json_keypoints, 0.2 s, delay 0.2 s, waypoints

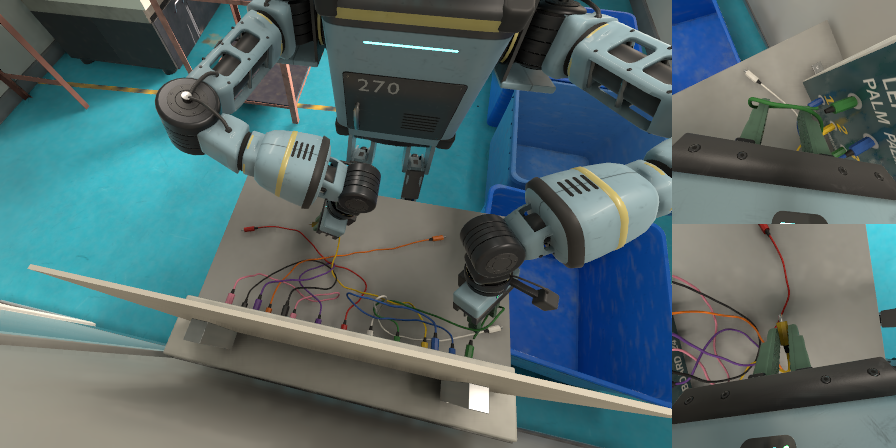R 376 -139 107, -1 -44 -90, -100 0 1, 13. L 531 222 153, 30 30 -90, 77 -64 5, 37. Base. Camera 675 -13 765, -42 -12 -90, -21 98 -3
{"right": {"points": [376.8, -87.0, 215.2, 392.4, -139.4, 107.2, 359.9, -139.5, 107.4]}, "left": {"points": [494.3, 186.5, 261.1, 552.7, 204.1, 154.0, 509.0, 240.2, 151.2]}, "base": [0.0, 0.0, 0.000]}

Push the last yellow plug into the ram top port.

{"right": {"points": [382.5, -70.5, 223.6, 397.7, -121.7, 115.7, 377.6, -124.2, 115.9]}, "left": {"points": [493.4, 191.1, 252.1, 554.7, 211.6, 146.5, 504.0, 244.7, 141.0]}, "base": [-0.2, -0.5, 0.000]}
